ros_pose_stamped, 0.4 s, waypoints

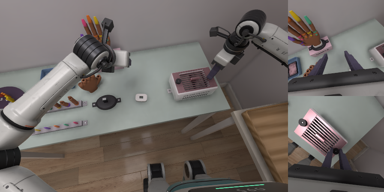R 547 -146 100, 0 0 -100, 66 -76 0, 23. L 591 268 181, 55 -11 -83, -19 -98 0, 70. Camera 214 187 642, 42 -2 -91, -7 -100 -2
right_pose: {position: {x: 0.5472, y: -0.1463, z: 0.1003}, orientation: {x: 0.937, y: 0.350, z: -0.002, w: 0.002}}
right_gripper: {position: 0.0234}
left_pose: {position: {x: 0.5905, y: 0.2677, z: 0.1810}, orientation: {x: 0.951, y: -0.092, z: 0.293, w: 0.029}}
left_gripper: {position: 0.0699}

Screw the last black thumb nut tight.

right_pose: {position: {x: 0.5471, y: -0.1463, z: 0.1003}, orientation: {x: 0.992, y: -0.124, z: 0.002, w: 0.001}}
right_gripper: {position: 0.0000}
left_pose: {position: {x: 0.5906, y: 0.2677, z: 0.1810}, orientation: {x: 0.951, y: -0.091, z: 0.293, w: 0.029}}
